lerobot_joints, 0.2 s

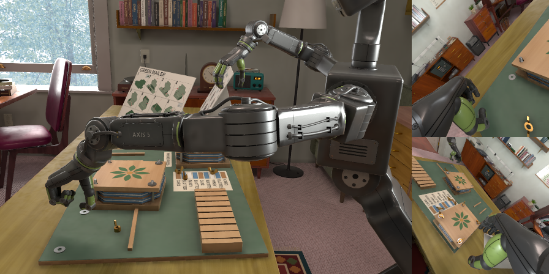R joints 106 64 -80 105 105 -74 -2, 463 -236 270, 0 -1 -100, 69 72 -1, 65, tips 15 7 124, 21 87 125, 4 87 125, -13 87 121, -27 90 109. L joints 101 67 -111 74 88 -44 16, 576 489 88, -1 -1 -100, -100 -10 1, 15, tips 17 -26 107, 17 -68 108, 6 -44 74, -10 -40 66, -21 -39 59. Torso joints 395. Base. Camera 23 1074 508, 36 -88 -31, -92 -38 2
{"right_j1.pos": 105.6, "right_j2.pos": 64.1, "right_j3.pos": -80.3, "right_j4.pos": 104.8, "right_j5.pos": 104.6, "right_j6.pos": -74.1, "right_j7.pos": -2.2, "right_grip.pos": 68, "right_thumb_x.pos": 15.1, "right_thumb_y.pos": 6.8, "right_thumb_z.pos": 124.5, "right_index_x.pos": 20.8, "right_index_y.pos": 87.1, "right_index_z.pos": 125.5, "right_middle_x.pos": 3.7, "right_middle_y.pos": 86.9, "right_middle_z.pos": 125.4, "right_ring_x.pos": -13.0, "right_ring_y.pos": 87.3, "right_ring_z.pos": 121.1, "right_little_x.pos": -27.2, "right_little_y.pos": 89.6, "right_little_z.pos": 108.9, "left_j1.pos": 100.7, "left_j2.pos": 67.0, "left_j3.pos": -111.2, "left_j4.pos": 74.2, "left_j5.pos": 87.9, "left_j6.pos": -44.5, "left_j7.pos": 16.0, "left_grip.pos": 16, "left_thumb_x.pos": 17.1, "left_thumb_y.pos": -25.9, "left_thumb_z.pos": 106.8, "left_index_x.pos": 17.1, "left_index_y.pos": -68.4, "left_index_z.pos": 107.8, "left_middle_x.pos": 6.4, "left_middle_y.pos": -43.7, "left_middle_z.pos": 73.8, "left_ring_x.pos": -9.6, "left_ring_y.pos": -40.4, "left_ring_z.pos": 65.9, "left_little_x.pos": -21.1, "left_little_y.pos": -38.5, "left_little_z.pos": 59.3, "t1.pos": 394.7, "forward.pos": 0.0, "left.pos": 0.0, "turn_left.pos": 0.0}

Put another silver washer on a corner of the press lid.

{"right_j1.pos": 105.6, "right_j2.pos": 64.1, "right_j3.pos": -80.3, "right_j4.pos": 104.9, "right_j5.pos": 104.6, "right_j6.pos": -74.1, "right_j7.pos": -2.2, "right_grip.pos": 68, "right_thumb_x.pos": 15.2, "right_thumb_y.pos": 6.5, "right_thumb_z.pos": 124.5, "right_index_x.pos": 20.7, "right_index_y.pos": 87.3, "right_index_z.pos": 125.5, "right_middle_x.pos": 3.8, "right_middle_y.pos": 87.1, "right_middle_z.pos": 125.4, "right_ring_x.pos": -12.9, "right_ring_y.pos": 87.5, "right_ring_z.pos": 121.1, "right_little_x.pos": -27.1, "right_little_y.pos": 89.6, "right_little_z.pos": 108.9, "left_j1.pos": 95.2, "left_j2.pos": 66.4, "left_j3.pos": -111.4, "left_j4.pos": 68.0, "left_j5.pos": 89.8, "left_j6.pos": -39.4, "left_j7.pos": 14.7, "left_grip.pos": 16, "left_thumb_x.pos": 17.0, "left_thumb_y.pos": -25.9, "left_thumb_z.pos": 106.7, "left_index_x.pos": 17.0, "left_index_y.pos": -68.4, "left_index_z.pos": 107.8, "left_middle_x.pos": 6.5, "left_middle_y.pos": -43.7, "left_middle_z.pos": 73.5, "left_ring_x.pos": -9.7, "left_ring_y.pos": -39.8, "left_ring_z.pos": 65.5, "left_little_x.pos": -20.8, "left_little_y.pos": -38.5, "left_little_z.pos": 59.4, "t1.pos": 395.0, "forward.pos": 0.0, "left.pos": 0.0, "turn_left.pos": 0.0}
